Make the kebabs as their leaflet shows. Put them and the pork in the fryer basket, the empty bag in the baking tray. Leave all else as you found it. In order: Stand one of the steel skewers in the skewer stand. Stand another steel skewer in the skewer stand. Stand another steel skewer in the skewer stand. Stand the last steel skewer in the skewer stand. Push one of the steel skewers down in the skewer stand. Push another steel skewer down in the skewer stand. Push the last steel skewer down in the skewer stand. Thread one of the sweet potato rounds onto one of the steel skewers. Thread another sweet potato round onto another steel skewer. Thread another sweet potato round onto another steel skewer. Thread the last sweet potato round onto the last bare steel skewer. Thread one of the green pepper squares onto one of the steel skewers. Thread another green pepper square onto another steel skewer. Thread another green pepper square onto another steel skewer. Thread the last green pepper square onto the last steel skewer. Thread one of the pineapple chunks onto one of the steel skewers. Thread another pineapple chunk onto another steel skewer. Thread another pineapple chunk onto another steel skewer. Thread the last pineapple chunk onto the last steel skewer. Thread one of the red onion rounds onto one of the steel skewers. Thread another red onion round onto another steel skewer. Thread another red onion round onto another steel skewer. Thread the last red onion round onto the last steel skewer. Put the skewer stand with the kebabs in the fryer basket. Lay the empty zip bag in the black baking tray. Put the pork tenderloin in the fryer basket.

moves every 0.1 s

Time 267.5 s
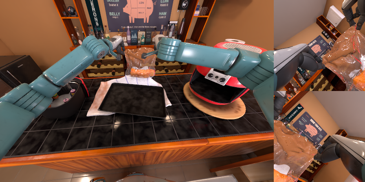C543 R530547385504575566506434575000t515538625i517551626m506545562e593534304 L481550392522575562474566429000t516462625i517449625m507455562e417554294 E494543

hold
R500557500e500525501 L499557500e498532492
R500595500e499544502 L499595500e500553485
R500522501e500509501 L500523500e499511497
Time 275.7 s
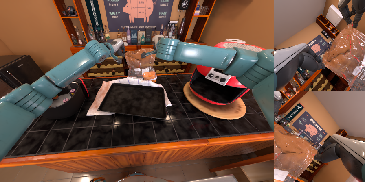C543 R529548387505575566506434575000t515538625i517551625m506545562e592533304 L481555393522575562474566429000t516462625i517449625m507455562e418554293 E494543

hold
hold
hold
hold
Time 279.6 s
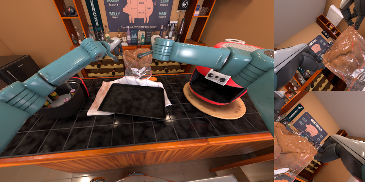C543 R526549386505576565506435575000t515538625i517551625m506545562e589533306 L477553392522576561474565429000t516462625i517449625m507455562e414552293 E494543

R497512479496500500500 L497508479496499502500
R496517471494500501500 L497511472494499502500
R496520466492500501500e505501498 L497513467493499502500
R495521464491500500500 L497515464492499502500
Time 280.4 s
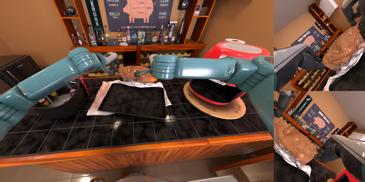C543 R522565358503589546507454588000t515538625i517551625m506545562e592537305 L474566364514589544473546415000t516462625i517449625m507455562e402556286 E494543

R495527466488501500500e497506502 L497525468489498503500e490501493
R495528468489500501500e498509501 L496528470489498503500
R496530470489500501500e497512501 L496530473489497503500
R497534473489500500500e497516501 L498534474489497503500
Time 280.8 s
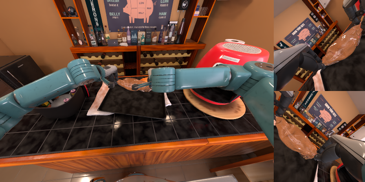C543 R520579344502595532507468595000t515538625i517551625m506545562e591541306 L472579351508595530475531408000t516462625i517449625m507455562e398558283 E494543

R496537477490500500500e497519501 L498536478490497503500
R497538480491500501500e497518500 L498538481491497503500
R498540484491500501500e499519499 L498541485492498502500
R499541488492500501500e499520498 L499541490492499502500
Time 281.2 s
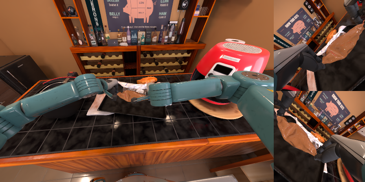C543 R519595335501598519508481598000t515538625i517551625m506545562e590549306 L471595343504598518478519404000t516462625i517449625m507455562e398564281 E494543

R499540493493500500500e499520497 L499540494493499502500
R499538497494500500500e499518497 L500537497494500501500
R500529499495500501500e500513497 L500529499495500501500
R500519500497500501500 L500520499
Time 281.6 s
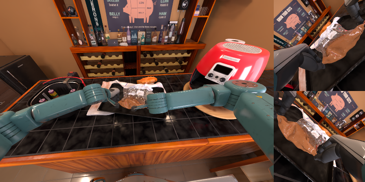C543 R519609334501599511508489599000t515538625i517551625m506545562e590556304 L471609342502599510478510403000t516462625i517449625m507455562e399569279 E494543

R500509501 L500509500
hold
hold
L500500500
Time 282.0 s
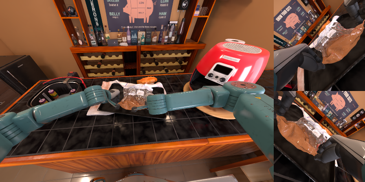C543 R519611334500599510508490599000t515538625i517551625m506545562e590557304 L471611342502599510478510403000t516462625i517449625m507455562e399570279 E494543

hold
hold
L500499499
hold
hold
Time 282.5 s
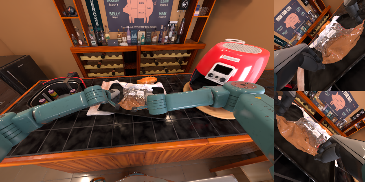C543 R519611334500599510508490599000t515538625i517551625m506545562e590557304 L471611341502599510478510403000t516462625i517449625m507455562e399570279 E494543

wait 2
Rt505536481i507466480m500500501 Lt504464483i507532482m500500501
Rt502514493i502489494m500499505 Lt500497499i501500500m500501505
Rt501488499i499519501m500500508 Lt499534501i498461502m500501507
Rt500480500i498524500m500499510 Lt500545499i499456501m500503509
Rt500476500i498527499 Lt500545497i499453497m500501507
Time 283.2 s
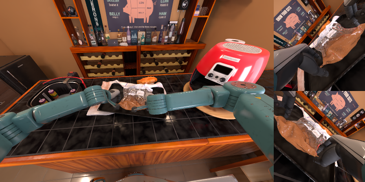C543 R519611334500599510508490599015t515526624i516568626m506544572e590557304 L471611341502599510478510403044t515495627i515413628m507457571e399570279 E494543

Rt500486500i499513499m500499504 Lt500522497i500478496
Rt500496500i500503500 Li500492498
hold
Lt500499500
hold
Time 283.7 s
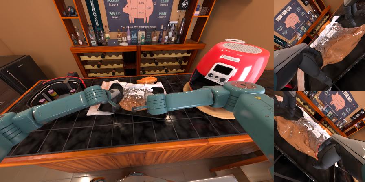C543 R519611334500599510508490599027t515518624i515576625m506543574e590557304 L471611341502599510478510403065t515508624i515399625m507457574e399570279 E494543

R500492500 L500492500
R500480500 L500479500
R501471500 L500465500
R502468500500499500500 L500457500
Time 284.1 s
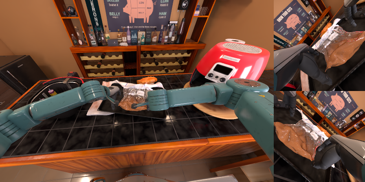C543 R519604334500599511508489599026t515518625i515575625m506543574e590554305 L471603341502599510478510403064t515507624i515399625m507457574e399567280 E494543

R506469500500498500500e510482499 L499458500
R512473500501495500500e517481495 L498466501499499500500
R520478500501492500500 L493475503499497500500
R529483501502489500500 L488482507499494500500
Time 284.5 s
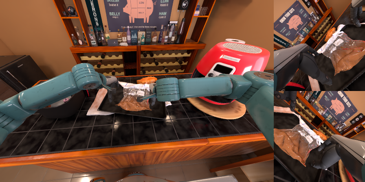C543 R524592334499599512501488599026t515518625i515575625m506543574e598547302 L470587342502600510480510403064t515507624i515399625m507457574e399560283 E494543

R537484501503486500500 L480489511499490500500
R543484500503484500500 L474496513499487500500
R546483500503483501500 L468499515499484500500e493494496
R546483501503483501500 L465500517499482499500
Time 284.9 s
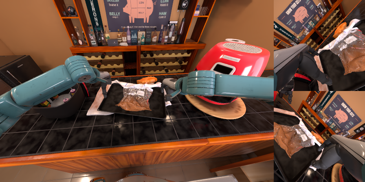C543 R541585334496599516478484596026t515518625i515575625m506543574e620543284 L459585347501600508498508400064t515507624i515399625m507457574e397557282 E494543

R540485501503485501500 L463500518499482499500
R531489501503488501500 L463501518498482500500
R519493501502493500500 L463500519498481500500
L463500519499481500500
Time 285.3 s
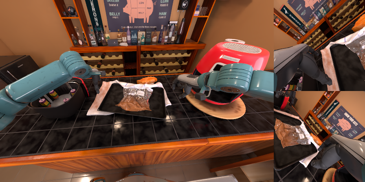C543 R554580335492598519462480590026t515518625i515575625m506543574e631541267 L444585355500600506525505403064t515507624i515399625m507457574e395556282 E494543

R501500501500499500500 L463500519499482500500
L463500519499482500500
L464500518499482500500e503493504
L464500518499482500500
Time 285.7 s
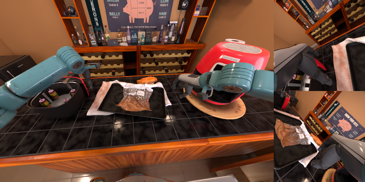C543 R554580335492598519461480590026t515518625i515575625m506543574e631541266 L428585363500600504550503413064t515507624i515399625m507457574e396555283 E494543

L463499518499482500500
L463500518499482500500
L463500518499482500500
L464500519499482500500
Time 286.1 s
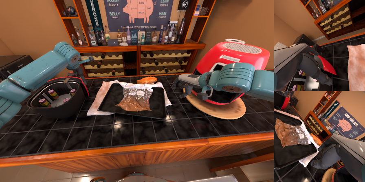C543 R554580335492598519461480590026t515518625i515575625m506543574e631541266 L412585370500600501571501430064t515507624i515399625m507457574e400552286 E494543

L469499516499484500500
L476500513500488500500
L485500508500492501500
L493500503
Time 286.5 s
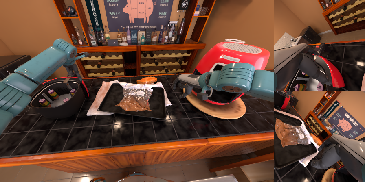C543 R554580335492598519461480590026t515518625i515575625m506543574e631541266 L401585376500600499583499444064t515507624i515399625m507457574e407548291 E494543

hold
hold
hold
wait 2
R500499499
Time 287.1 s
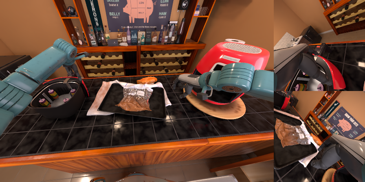C543 R554580335492598519461480590026t515518625i515575625m506543574e631541266 L401585376499600500583500445064t515507624i515399625m507457574e407548291 E494543

hold
R500499499
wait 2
B500501499
B500500492
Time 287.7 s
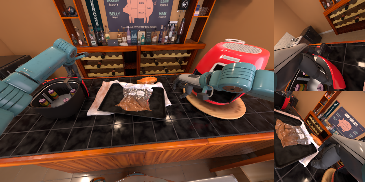C543 R554580334492598519461480590026t515518625i515575625m506543574e631541266 L401585376499600500583500445064t515507624i515399625m507457574e407548291 E494543

L500500500 B501498481
B501496468
B501495456
B502494446
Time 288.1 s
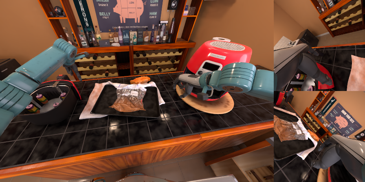C543 R554580334492598519461480590026t515518625i515575625m506543574e631541266 L401585376500600500583500445064t515507624i515399625m507457574e407548291 E494543

B502494438
B502493431
B502492427
B502492426
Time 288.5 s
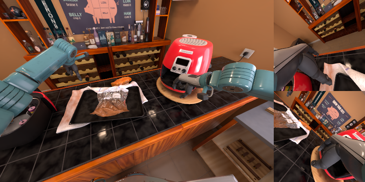C543 R554580334492598519461480590026t515518625i515575625m506543574e631541266 L401585376500600499583500445064t515507624i515399625m507457574e407548291 E494543

B502492427
B502493429
B502494434
B502494442
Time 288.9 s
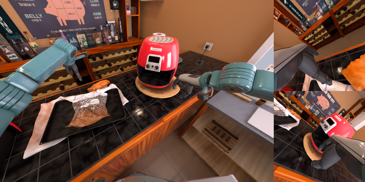C543 R554580334492598519461480590026t515518625i515575625m506543574e631541266 L401585376499600499583500445064t515507624i515399625m507457574e407548291 E494543

B502495452
B501496463
B501497474
B500498487
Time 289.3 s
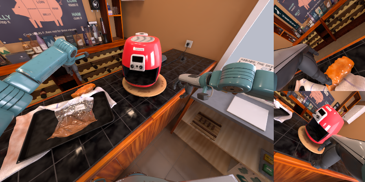C543 R554580334492598519461480590026t515518625i515575625m506543574e631541266 L401585376499600500583500445064t515507624i515399625m507457574e407548291 E494543

hold
hold
hold
hold
